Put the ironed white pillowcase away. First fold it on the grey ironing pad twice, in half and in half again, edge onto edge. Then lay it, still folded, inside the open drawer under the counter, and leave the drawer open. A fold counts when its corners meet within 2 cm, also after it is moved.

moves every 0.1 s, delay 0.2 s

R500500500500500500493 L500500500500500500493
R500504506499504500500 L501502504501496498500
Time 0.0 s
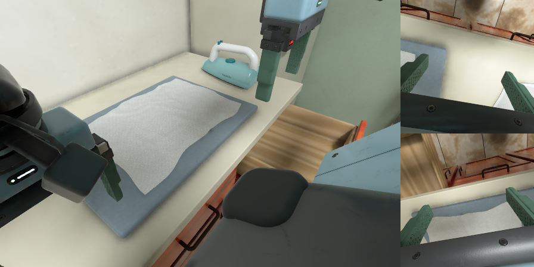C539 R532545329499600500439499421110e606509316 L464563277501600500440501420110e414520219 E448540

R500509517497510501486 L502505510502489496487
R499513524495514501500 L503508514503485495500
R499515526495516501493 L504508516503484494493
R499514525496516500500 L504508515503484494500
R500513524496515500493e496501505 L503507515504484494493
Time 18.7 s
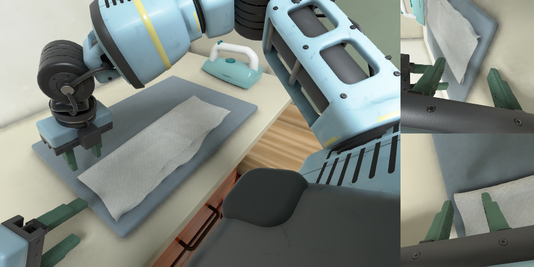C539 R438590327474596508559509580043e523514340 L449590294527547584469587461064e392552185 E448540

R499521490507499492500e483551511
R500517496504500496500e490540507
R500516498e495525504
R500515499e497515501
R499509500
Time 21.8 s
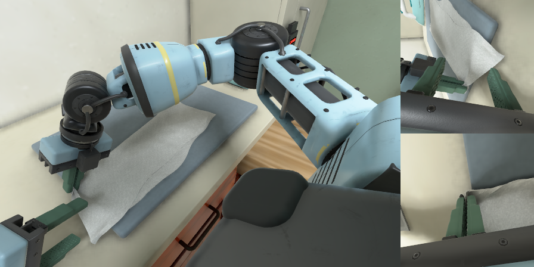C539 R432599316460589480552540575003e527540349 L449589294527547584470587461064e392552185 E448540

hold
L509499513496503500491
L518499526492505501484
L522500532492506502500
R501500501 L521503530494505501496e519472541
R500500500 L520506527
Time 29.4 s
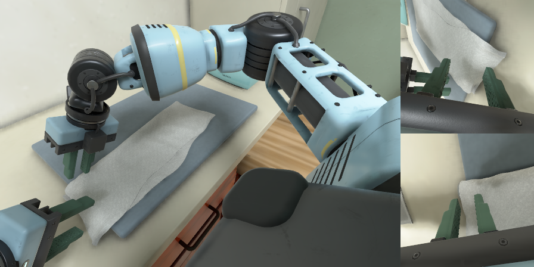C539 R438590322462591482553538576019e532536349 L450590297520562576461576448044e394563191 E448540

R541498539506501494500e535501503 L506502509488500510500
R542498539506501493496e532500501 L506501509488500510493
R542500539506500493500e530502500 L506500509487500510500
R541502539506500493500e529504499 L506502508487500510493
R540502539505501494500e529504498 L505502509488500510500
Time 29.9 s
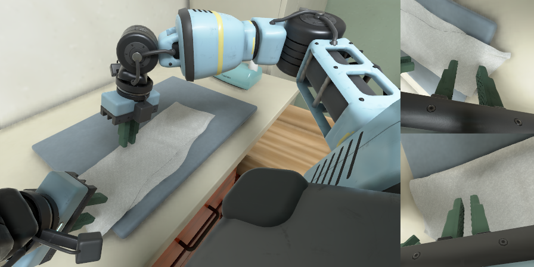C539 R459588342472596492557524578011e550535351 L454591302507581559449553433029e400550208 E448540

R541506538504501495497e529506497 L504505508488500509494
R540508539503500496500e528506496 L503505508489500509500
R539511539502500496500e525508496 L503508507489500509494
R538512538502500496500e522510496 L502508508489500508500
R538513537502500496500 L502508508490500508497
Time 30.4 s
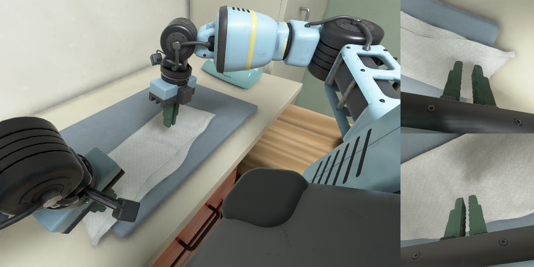C539 R481591363481598499559512580007e566538350 L456593306492592539442527424010e411542223 E448540

R538515536502501496500 L502509507490500508500
R535514534502501497503 L502507507491500508500
R523514522502500498503 L502509504494500505500
R509513509501500499503 L501510501
R501508503501500499497 L501507500
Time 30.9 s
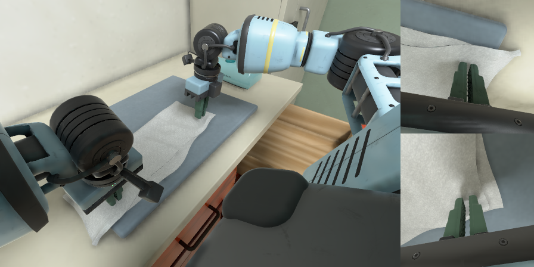C539 R500598382487599503560506579010e576542348 L457597310479595521439504421004e423539235 E448540

R501503503 L504503500
R502503505500500500496 L506501502
R503503505 L507501502
R503503505 L507501502
R502503504500500500506 L506500501
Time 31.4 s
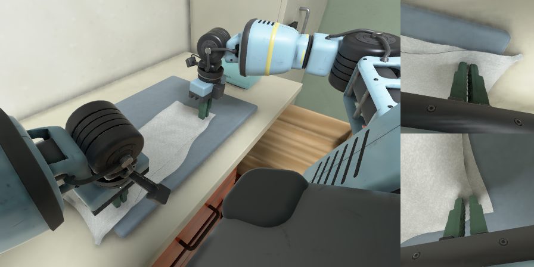C539 R502600385487599504560505580002e577543348 L459599310478595521439503421004e426540237 E448540

L504495501
L501489500501500499507
L497489497505500496500
L494492493509500492510
L493494491512500490500
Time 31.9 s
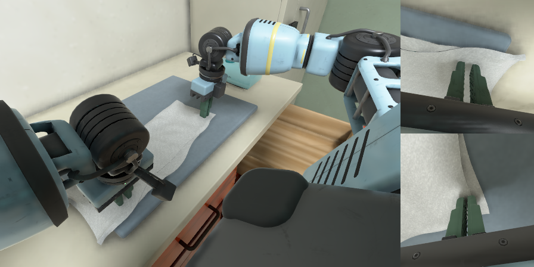C539 R503600386487599503560505580004e577543348 L461596310479595522439505421011e427539237 E448540

L493493490514500490507
L494493490514500489500
L494493490513500489508
L493493490513500489500
L493494490513500489508
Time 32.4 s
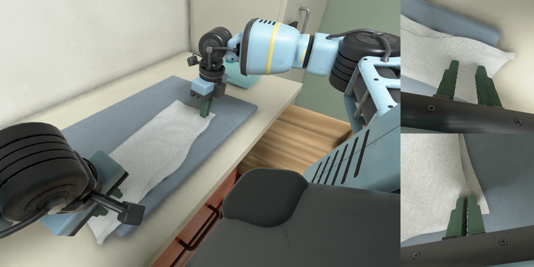C539 R503600386487599504560505580004e577543348 L458592305496590544443535425033e411542224 E448540

L493496492513500489500
L494498493513500490507
L494500493514500490500
L494500493514500489507
L493500493513500489500e489524466
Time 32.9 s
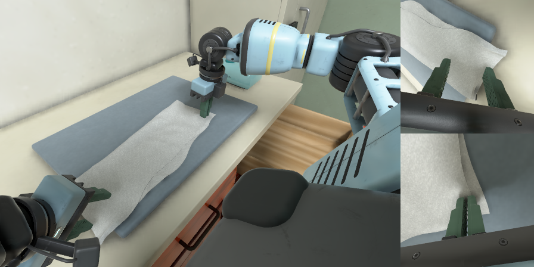C539 R503600386487599504560505580004e577543348 L454590300512575565452562438050e399552206 E448540

L493499493513500489507e492523467
L494499492514500490500
L494500492513500490500
L496500496508500494500
hold
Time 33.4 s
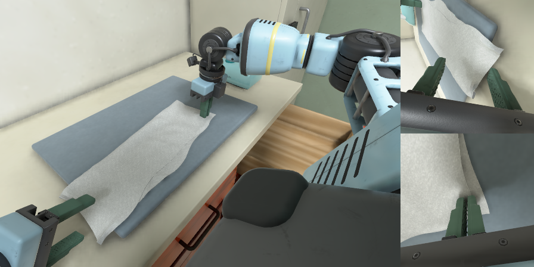C539 R503600386487599504560505580004e577543348 L450590295525552582467584457064e394565188 E448540

hold
L500500501
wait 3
L500500501
hold
hold
R501503502 L505507499501498498503
R502503504 L509514498502496496500
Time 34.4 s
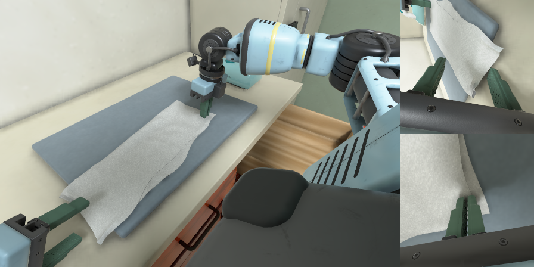C539 R503600386487599504560505580004e577543348 L449589295526547584470587461064e394570184 E448540

R503503504 L509516501502496496500
R503503503 L506513505
R502503502 L503508504500500500500
L501503502
hold
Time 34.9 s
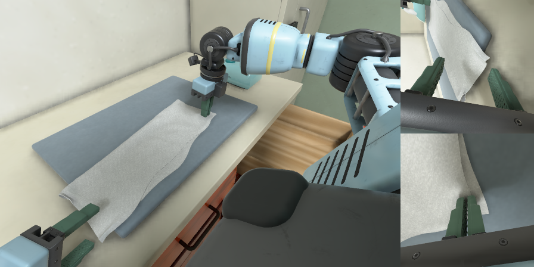C539 R503600387487599504560505580004e577543348 L453595295525544586475589461067e397579184 E448540

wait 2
L501501502
L504501506
L507501512
L508500514
L507499513500500500489
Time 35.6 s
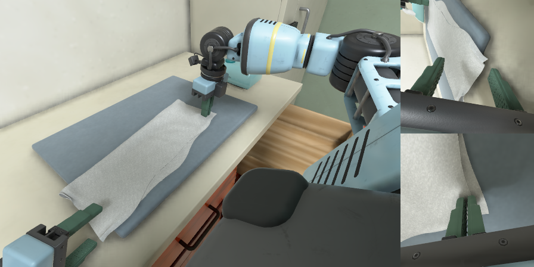C539 R504600388487599504560505580004e577543348 L453596296525545586475589461066e397579185 E448540

L505495509
L502492505
L500494502
L500498501
hold
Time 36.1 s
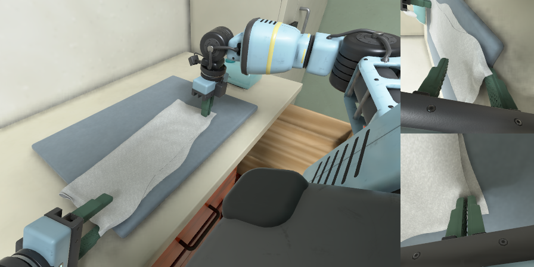C539 R504600387487599504560505580004e577543348 L456594301525545586475589461055e399579191 E448540

hold
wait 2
L502497502501503499490
L504494504502506498478e497489501
L504499506e498493502
L503505506501502500500
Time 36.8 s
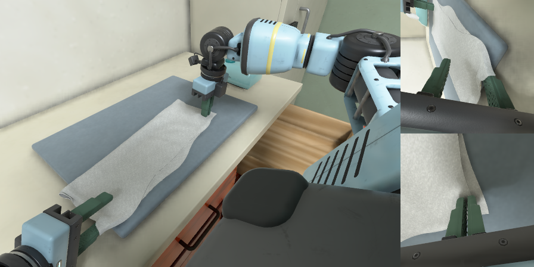C539 R504600387487599504560505580004e577543348 L457593302528543586475589463043e399579191 E448540

L502507504
hold
hold
hold
L500502499500500500489
L499504498500500500478
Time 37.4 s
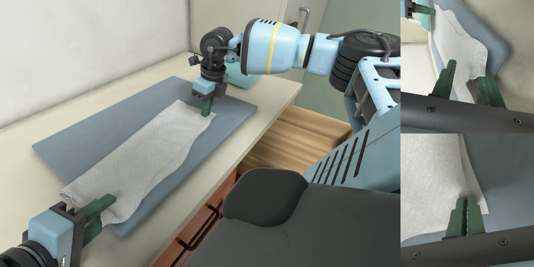C539 R504600388487599504560505580004e577543348 L458594304531542585474590465033e399578193 E448540

L498506498
L498506498500500500494
L498506498500500500494
L498506498
hold
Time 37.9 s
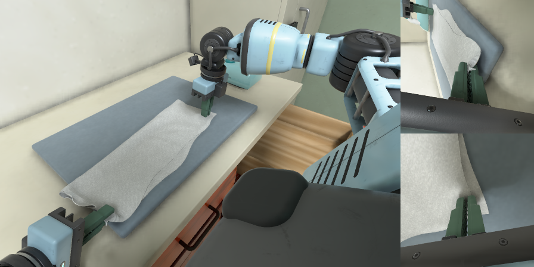C539 R504600388487599504560505580004e577543348 L457596302531542585474590465003e399579191 E448540

hold
hold
R504503507 L504500506
R509503513 L507500511
R511503517 L509500514
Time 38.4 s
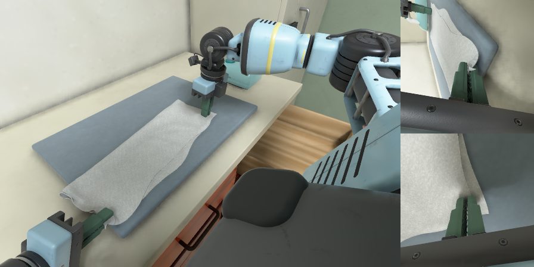C539 R504600388487599504560505580004e577543348 L457598302531542585474590465003e399580190 E448540

R511503517e499503502 L509499514
R511503516e499504501 L508499513
R511503515e499502501 L507499513
R507503510e499501501 L505499508
R503503505 L502500503
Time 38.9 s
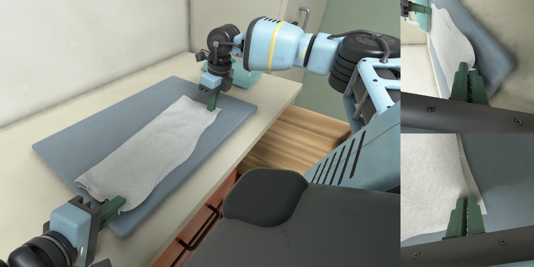C539 R509600396487599503560505580004e577544348 L461597309531542585474590465003e402581197 E448540

hold
hold
hold
R499489500
R497476497500500500506
R485473486
